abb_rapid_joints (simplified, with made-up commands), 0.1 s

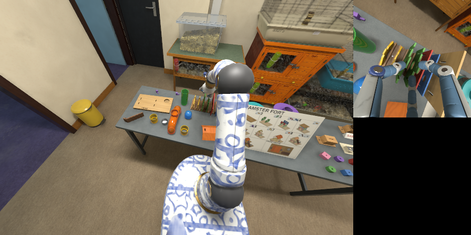R joints -6 37 -8 93 -3 21 105, 685 -26 178, 48 -10 -87, -20 -98 1, 33, tips 0 -24 147, 21 12 147, -21 12 146. Torso joints 530. Base. Camera 12 156 784, 58 4 -81, 7 -100 0
MoveAbsJ [-5.8,37.4,-8.1,92.8,-3.3,21.2,104.6], v10, fine, tool0;
g_MoveTo 32.6;
Set_thumb [0.0,-24.3,146.7];
Set_index [21.1,11.9,146.7];
Set_middle [-21.0,12.2,146.4];
Set_torso [529.6];
Set_base [0.0,0.0,0.0];

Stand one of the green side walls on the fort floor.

MoveAbsJ [-5.7,37.7,-8.0,92.6,-3.4,21.0,104.5], v20, fine, tool0;
g_MoveTo 32.1;
Set_thumb [0.0,-23.3,146.7];
Set_index [20.1,11.9,146.7];
Set_middle [-21.6,12.7,146.5];
